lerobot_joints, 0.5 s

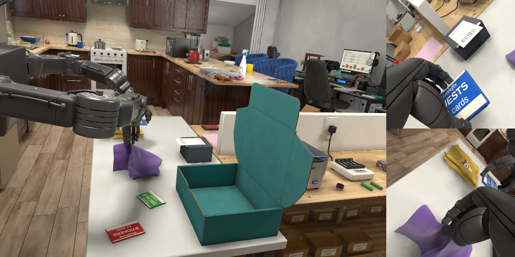R joints 85 26 -96 99 98 -47 -23, 456 51 893, 0 1 -100, -1 100 1, 0, tips 13 37 103, 18 49 105, 4 47 104, -11 43 102, -23 45 92. L joints 82 67 -89 118 52 -62 57, 522 253 915, 2 0 -100, -100 7 -2, 59, tips 12 -4 104, 17 -75 105, 3 -76 105, -11 -73 102, -23 -72 92. Torso joints 676. Base. Camera 378 -974 1302, 29 90 -31, 96 -28 9
{"right_j1.pos": 85.3, "right_j2.pos": 25.9, "right_j3.pos": -96.0, "right_j4.pos": 99.2, "right_j5.pos": 97.9, "right_j6.pos": -46.9, "right_j7.pos": -22.6, "right_grip.pos": 0, "right_thumb_x.pos": 13.3, "right_thumb_y.pos": 37.2, "right_thumb_z.pos": 102.9, "right_index_x.pos": 17.8, "right_index_y.pos": 49.1, "right_index_z.pos": 105.4, "right_middle_x.pos": 3.9, "right_middle_y.pos": 46.9, "right_middle_z.pos": 104.4, "right_ring_x.pos": -10.6, "right_ring_y.pos": 43.3, "right_ring_z.pos": 102.2, "right_little_x.pos": -23.4, "right_little_y.pos": 44.7, "right_little_z.pos": 91.9, "left_j1.pos": 81.8, "left_j2.pos": 66.7, "left_j3.pos": -89.1, "left_j4.pos": 118.2, "left_j5.pos": 52.4, "left_j6.pos": -61.7, "left_j7.pos": 56.9, "left_grip.pos": 73, "left_thumb_x.pos": 12.3, "left_thumb_y.pos": -3.8, "left_thumb_z.pos": 104.5, "left_index_x.pos": 17.2, "left_index_y.pos": -75.4, "left_index_z.pos": 105.2, "left_middle_x.pos": 3.3, "left_middle_y.pos": -75.6, "left_middle_z.pos": 105.3, "left_ring_x.pos": -10.7, "left_ring_y.pos": -73.5, "left_ring_z.pos": 102.3, "left_little_x.pos": -22.9, "left_little_y.pos": -71.8, "left_little_z.pos": 91.6, "t1.pos": 676.4, "forward.pos": 0.0, "left.pos": 0.0, "turn_left.pos": 0.0}

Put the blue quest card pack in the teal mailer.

{"right_j1.pos": 81.8, "right_j2.pos": 27.6, "right_j3.pos": -102.7, "right_j4.pos": 107.3, "right_j5.pos": 85.8, "right_j6.pos": -39.5, "right_j7.pos": -13.0, "right_grip.pos": 0, "right_thumb_x.pos": 14.9, "right_thumb_y.pos": 50.1, "right_thumb_z.pos": 96.9, "right_index_x.pos": 16.7, "right_index_y.pos": 39.9, "right_index_z.pos": 101.5, "right_middle_x.pos": 4.0, "right_middle_y.pos": 43.7, "right_middle_z.pos": 103.1, "right_ring_x.pos": -10.6, "right_ring_y.pos": 43.2, "right_ring_z.pos": 102.3, "right_little_x.pos": -23.3, "right_little_y.pos": 44.6, "right_little_z.pos": 91.9, "left_j1.pos": 81.9, "left_j2.pos": 66.7, "left_j3.pos": -89.1, "left_j4.pos": 118.2, "left_j5.pos": 52.4, "left_j6.pos": -61.8, "left_j7.pos": 56.9, "left_grip.pos": 55, "left_thumb_x.pos": 12.9, "left_thumb_y.pos": -13.4, "left_thumb_z.pos": 104.5, "left_index_x.pos": 17.2, "left_index_y.pos": -70.4, "left_index_z.pos": 105.4, "left_middle_x.pos": 3.3, "left_middle_y.pos": -72.9, "left_middle_z.pos": 105.2, "left_ring_x.pos": -10.7, "left_ring_y.pos": -72.7, "left_ring_z.pos": 102.4, "left_little_x.pos": -23.0, "left_little_y.pos": -72.2, "left_little_z.pos": 91.8, "t1.pos": 675.6, "forward.pos": 0.0, "left.pos": 0.3, "turn_left.pos": 0.0}
